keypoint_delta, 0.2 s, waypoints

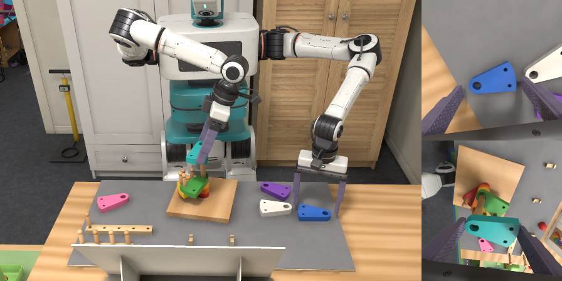R -32 660 1003, -35 94 1, -5 0 -100, 96. L 300 825 957, 0 100 0, -95 0 32, 108. Base. Camera 1681, -1 53 85, 100 1 0

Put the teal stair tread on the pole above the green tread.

R501532500499500490500500510 L500500501500500497500500500 B500500500
